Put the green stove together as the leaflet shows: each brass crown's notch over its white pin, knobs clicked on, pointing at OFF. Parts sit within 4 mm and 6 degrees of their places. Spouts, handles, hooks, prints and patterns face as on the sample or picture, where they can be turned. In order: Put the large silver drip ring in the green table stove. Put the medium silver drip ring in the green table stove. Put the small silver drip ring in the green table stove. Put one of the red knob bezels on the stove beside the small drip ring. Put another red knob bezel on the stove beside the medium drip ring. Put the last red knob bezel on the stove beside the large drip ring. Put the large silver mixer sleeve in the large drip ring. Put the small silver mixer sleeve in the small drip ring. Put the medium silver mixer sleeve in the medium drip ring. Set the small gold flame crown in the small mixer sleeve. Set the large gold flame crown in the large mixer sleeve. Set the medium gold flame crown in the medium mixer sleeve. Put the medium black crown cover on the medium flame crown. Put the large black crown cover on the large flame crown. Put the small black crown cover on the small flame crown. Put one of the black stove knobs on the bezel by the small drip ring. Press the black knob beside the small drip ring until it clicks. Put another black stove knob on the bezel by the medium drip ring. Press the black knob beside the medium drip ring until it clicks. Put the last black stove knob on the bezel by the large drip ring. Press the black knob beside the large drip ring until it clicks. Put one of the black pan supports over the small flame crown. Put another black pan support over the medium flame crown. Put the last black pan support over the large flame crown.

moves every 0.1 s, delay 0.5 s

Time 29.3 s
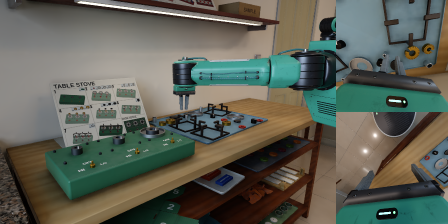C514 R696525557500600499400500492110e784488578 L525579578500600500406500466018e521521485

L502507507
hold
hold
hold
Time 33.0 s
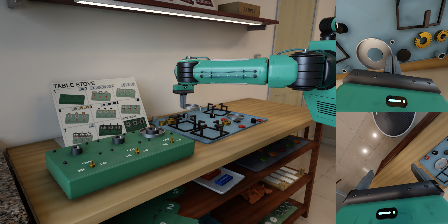C514 R696525557500600499400500492110e784488578 L523578587500600502407500464002e525521494

L474492448500497500500
L474492448500496500500e498495454
L474492448500496500500e500494456
L475492448500497500500
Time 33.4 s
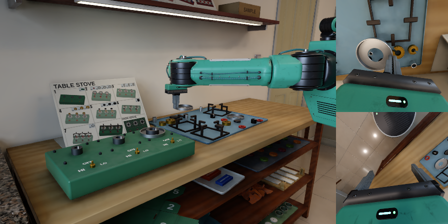C514 R696525557500600499400500492110e784488578 L512575565500600501408500460002e518520474

L475493448499497500500
L474492448499497500500
L474492448500497500500
L474492448500496500500
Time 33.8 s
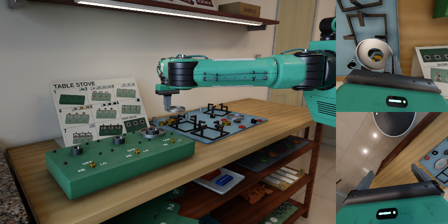C514 R696525557500600499400500492110e784488578 L500572544499600502411500455002e516519453

L474492448500496500500
L475493448500497500500
L475492448500497500500
L475492449500496500500
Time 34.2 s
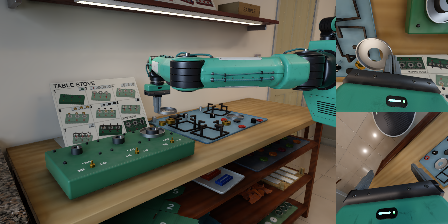C514 R696525557500600499400500492110e784488578 L489570523499600501412500452002e517517434

L474492448500496500500
L474492448500497500500e509501479
L474492447500497501500e509503480
L474493447499496501500
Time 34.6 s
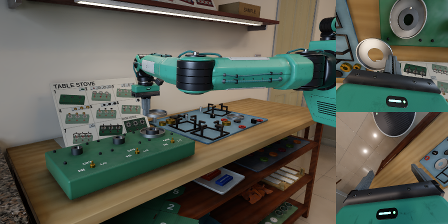C514 R696525557500600499400500492110e784488578 L478567501499600502415500447002e521516419

L474495448
L475499449500497500500
L476505451
L478510455
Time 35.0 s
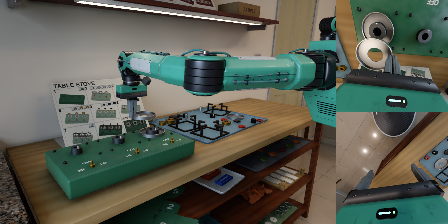C514 R696525557500600499400500492110e784488578 L466565480500600502418501443002e526516408

L486514470
L494515484
L499509495
L500502498
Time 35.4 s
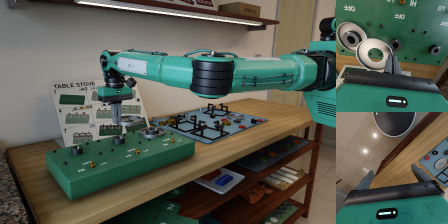C514 R696525557500600499400500492110e784488578 L455564458499600502420501440002e530516402

L501499500500499500500
hold
L502498500
hold
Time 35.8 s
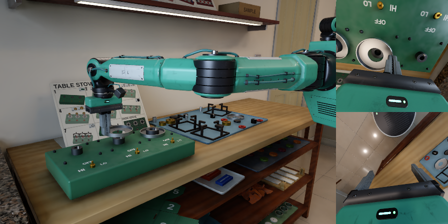C514 R696525557500600499400500492110e784488578 L449570447499600501420500439002e531515400

hold
L502499499
L501502499
L501504499
L501504500
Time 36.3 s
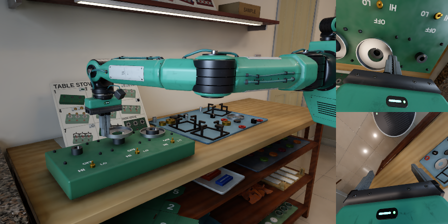C514 R696525557500600499400500492110e784488578 L449571447499600501421500439002e531515400

L502504500
L502504500
L501503499e499503500
L501502499e499504501
hold
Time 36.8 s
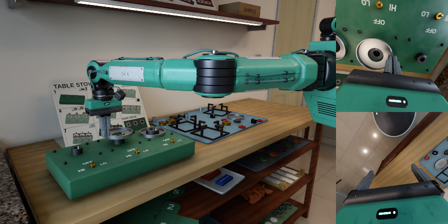C514 R696525557500600499400500492110e784488578 L449572447499600501421500439002e531515400

hold
hold
hold
hold
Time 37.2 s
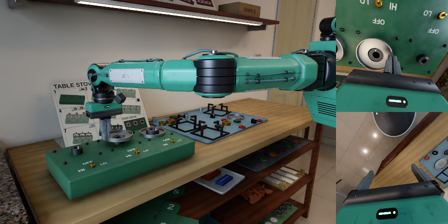C514 R696525557500600499400500492110e784488578 L449574447499600501421500439002e531516400

L502498500
L502497500
L502497500
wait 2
L501496500
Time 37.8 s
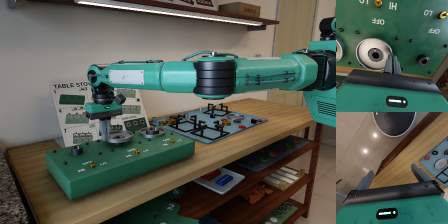C514 R696525557500600499400500492110e784488578 L449575447499600501421500439002e531516400

L501493500
hold
L501498499
L501502499
L501503499
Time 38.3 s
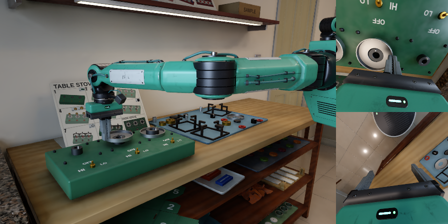C514 R696525557500600499400500492110e784488578 L449574447499600501421500439002e531516400

hold
L502499500
hold
hold
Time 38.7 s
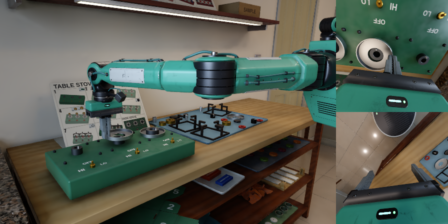C514 R696525557500600499400500492110e784488578 L449573447499600501421500439002e531516400

L501495500500500500500
L501492500
L501493499
L502496499
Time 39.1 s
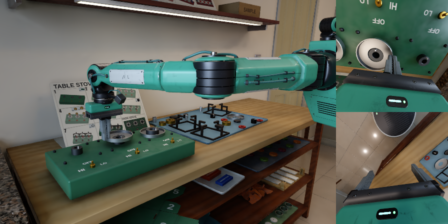C514 R696525557500600499400500492110e784488578 L449574447499600501421500439002e531516400

hold
hold
L500499499
L500500499
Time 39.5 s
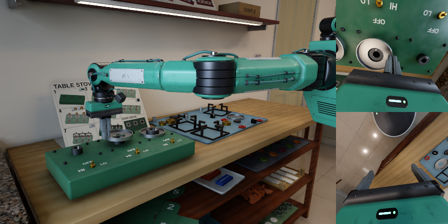C514 R696525557500600499400500492110e784488578 L449573448499600501421500439002e531516400

L500501499
L501501500
L501502500
L502503499
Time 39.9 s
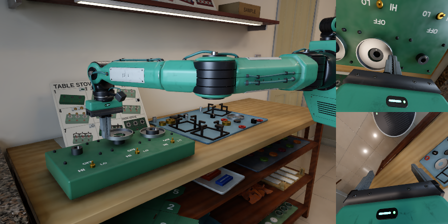C514 R696525557500600499400500492110e784488578 L449572447499600501421500439002e531516400

L502502499
hold
hold
L501501500
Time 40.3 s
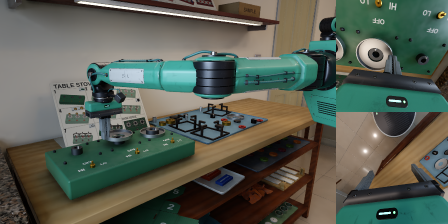C514 R696525557500600499400500492110e784488578 L449573447499600501421500439002e531516400

L501504499
L501506499
L501506499
L501505500
L502504500500500500516
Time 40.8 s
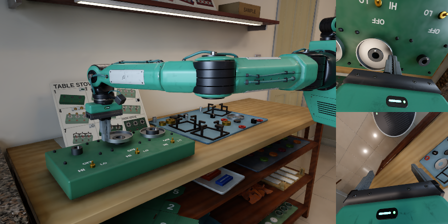C514 R696525557500600499400500492110e784488578 L449575447499600501421500439002e531516400

hold
L501499499
hold
hold
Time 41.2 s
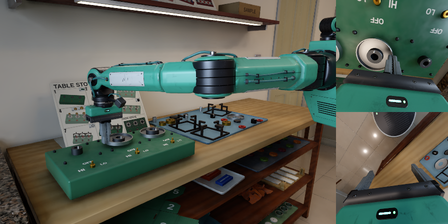C514 R696525557500600499400500492110e784488578 L449578447499600501421500439002e531516400

hold
L502490500
L503481501
L510472508
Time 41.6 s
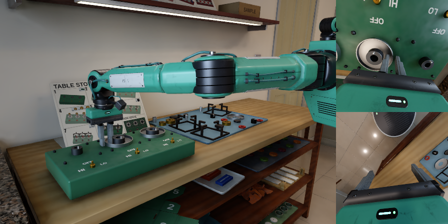C514 R696525557500600499400500492110e784488578 L449579447499600501421500439018e531516400

L519468517
L529473527
L537482534e503503494
L542492538e502504496
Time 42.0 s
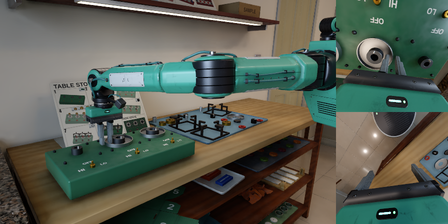C514 R696525557500600499400500492110e784488578 L449577447499600501421500439018e531516400

L543497539
L543501539
L543504540
L543505540
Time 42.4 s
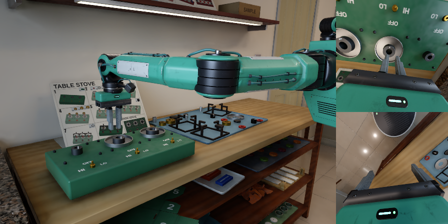C514 R696525557500600499400500492110e784488578 L458566456499600501421500439018e532515398

L542505539
L542504539501499499500e490503514
L542504539
L542504538
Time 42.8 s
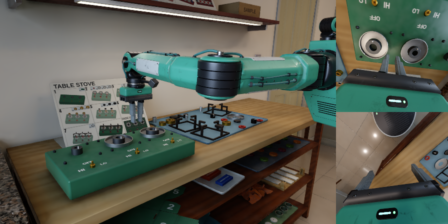C514 R696525557500600499400500492110e784488578 L475565472499600501421499439018e533516397

L542505538
L543505539
L542504539
L543504539
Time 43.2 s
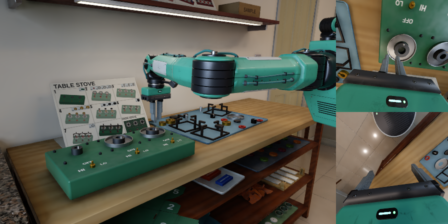C514 R696525557500600499400500492110e784488578 L493568488499600501422500438018e530516401

L542504539
L542504539
L542504539
L543505539500499500500e488502548
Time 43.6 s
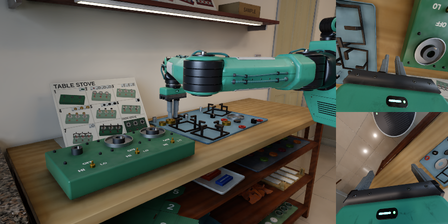C514 R696525557500600499400500492110e784488578 L510570504499600501422500438018e525516410

L542505538e490500551
L542504539
L542504538
L542504538
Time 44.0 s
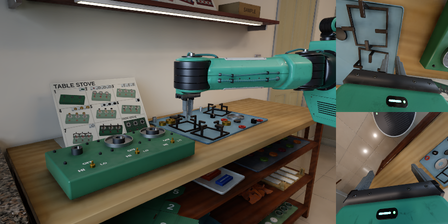C514 R696525557500600499400500492110e784488578 L527572521500600501422500438018e520517425

L542505538
L541505538e506502557
L541504539
L541504539
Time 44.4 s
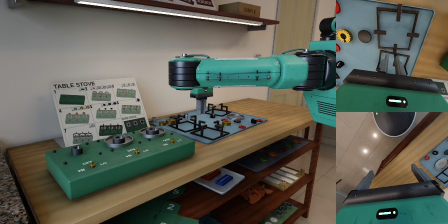C514 R696525557500600499400500492110e784488578 L545575537500600501422500437018e516518445

L542505538
L542505538
L541504538501499500500e522504552
L541505539e526502552
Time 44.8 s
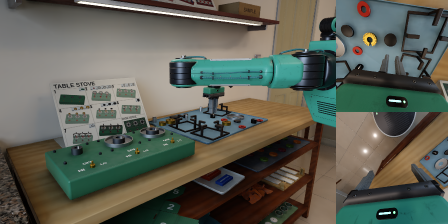C514 R696525557500600499400500492110e784488578 L562577553500600500422500437018e517520468

L542505539e528503549
L542506538e531506547
L540507538e533506544
L539510536e536507543
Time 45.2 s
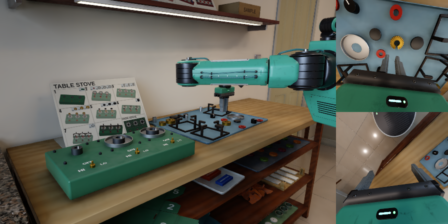C514 R696525557500600499400500492110e784488578 L579579569500600500422500437018e523522491

L535512532
L526513523
L515511514
L506507505
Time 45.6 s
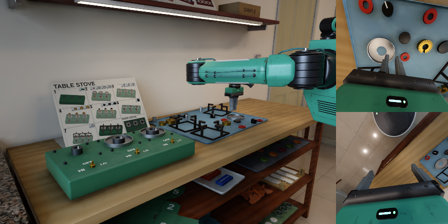C514 R696525557500600499400500492110e784487578 L597582586500600501423500436018e535523512

hold
hold
hold
hold
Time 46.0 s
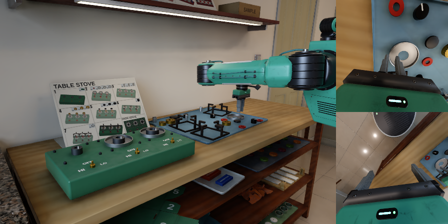C514 R696525557500600499400500492110e784488578 L610587598500600500423500436018e548526526

hold
L499499499
L498499498
hold
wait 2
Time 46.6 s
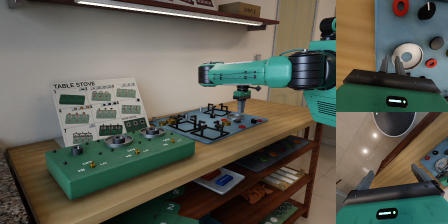C514 R696525557500600499400500492110e784488578 L611589599500600501423501436018e550527527

L501504499
L501508500499500500500
L501510499
L500508499
L500506499
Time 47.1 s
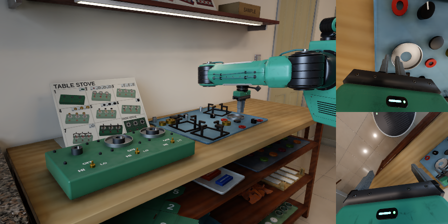C514 R696525557500600499400500492110e784488578 L610589599500600501423501436018e549527527

L499504499
hold
hold
L500499499500500500482
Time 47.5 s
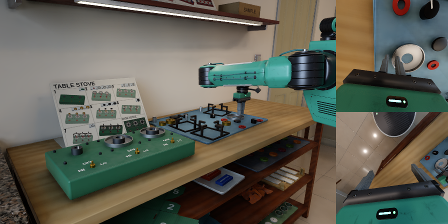C514 R696525557500600499400500492110e784488578 L611592599500600500423500436018e550529528

hold
hold
hold
hold
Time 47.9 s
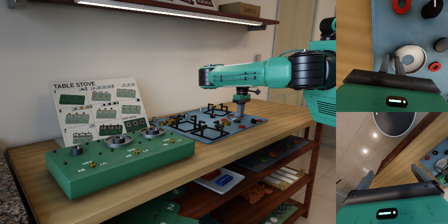C514 R696525557500600499400500492110e784488578 L611594599500600500423500436018e550530528

hold
L498492497
L495484494
L485475485e484486487
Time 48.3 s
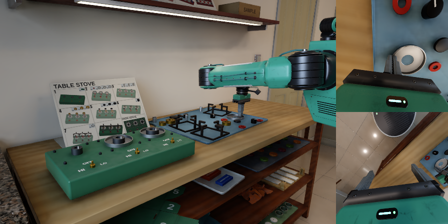C514 R696525557500600499400500492110e784488578 L611594599500600500423500436002e550530528

L475472475e474484476
L466475467e467487466
L462482463e467490462
L459488461
L459490460
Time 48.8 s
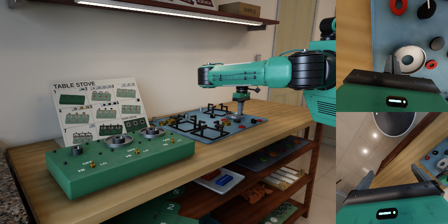C514 R696526557500600499400500492110e784488578 L609590597500600500423500436002e549529527

L459492460
L459493460
L459493460
L459493460e481494449
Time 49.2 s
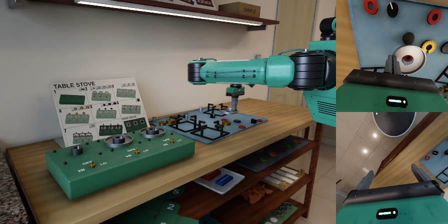C514 R696526557500600499400500492110e784488578 L595581584500600501423501436002e537523514

L459494459e484492448
L459494460
L460494461
L460493461
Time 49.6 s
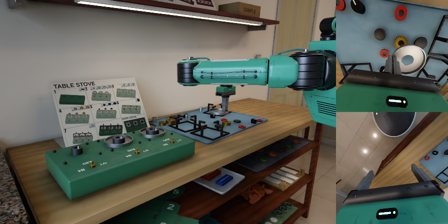C514 R696525557500600499400500492110e784488578 L578578568500600501423500437002e524521494

L460494460
L460493460
L459493460
L460494461
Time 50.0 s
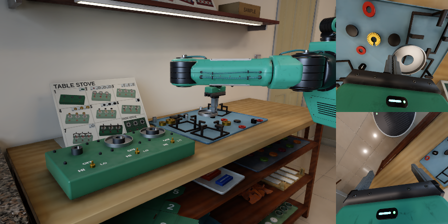C514 R696525557500600499400500492110e784488578 L560576552500600501423500437002e517519471

L460494461
L460493460
L460493460
L460493461499500500500
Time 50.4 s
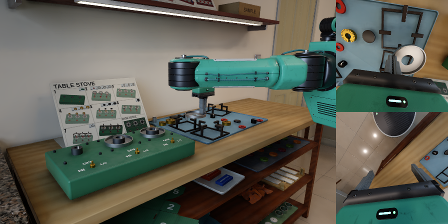C514 R696525557500600499400500492110e784488578 L543574535500600501423500437002e516519448

L460493461
L460494461
L459494460
L460493460
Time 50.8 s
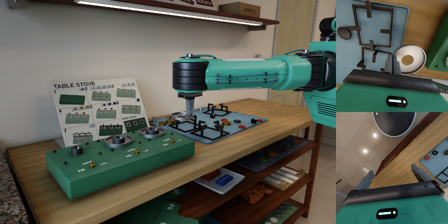C514 R696525557500600499400500492110e784488578 L525571519500600501423500437002e519518428

L460493460
L461493461e509501482
L460493461e508503484
L460493461e507503488
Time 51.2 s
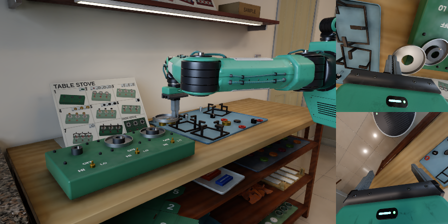C514 R696525557500600499400500492110e784488578 L508569503500600500423500437002e524516413

L460493461500500500500
L460493460
L460493461
L460493461
